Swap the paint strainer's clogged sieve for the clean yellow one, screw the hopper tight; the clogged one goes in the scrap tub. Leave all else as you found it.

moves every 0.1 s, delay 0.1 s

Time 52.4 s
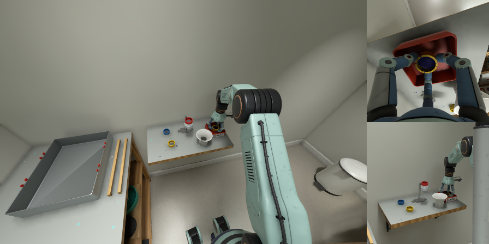C543 R560656398499600500445500416041t500468646i523513646m477514646e554553321

hold
R500501500
hold
Ri483492493m516491493
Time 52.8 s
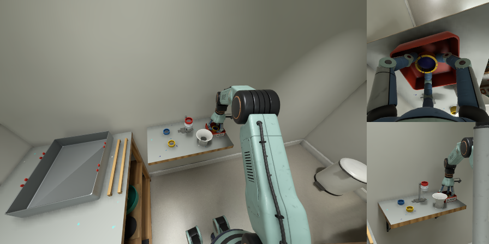C543 R560657398499600500445500416040t500468646i523513646m477514646e554554321

Rt500510497i487494495m512493495
R500500500500501500500t500503499i496498499m504498499
R500500500500502500500t500499500i501500500m499500500
R500500500500501500500t500497500i503501500m498501500
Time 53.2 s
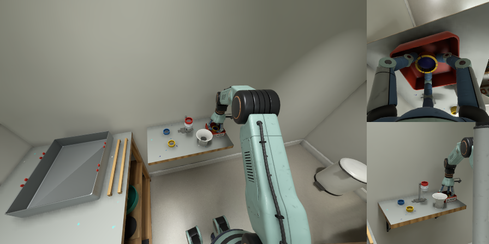C543 R560657398499600500444500417043t500468646i524514647m476515646e554553321

R500498500500499500500t500496500i504502500m497502500
R500494500500498500500
R500488500i505503500m496502500
R500479500t500501500
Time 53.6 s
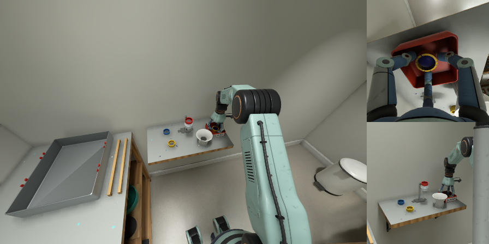C543 R560654398499600500445500416051t500464646i527516647m473517646e554552320

R499470499501500500500
R496462495506500499500m498500500
R492459490512501498500m499500500
R487460486517501498500
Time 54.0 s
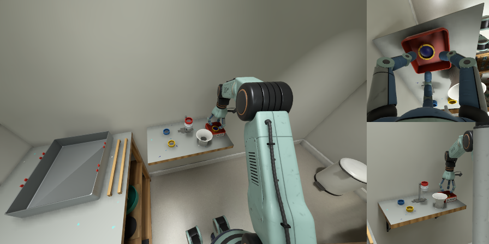C543 R559641396500600507445506416053t500465646i530517647m470517646e553545315

R483465483518500498500
R481469482518501499500
R480473483518501500500
R479475483518500502500
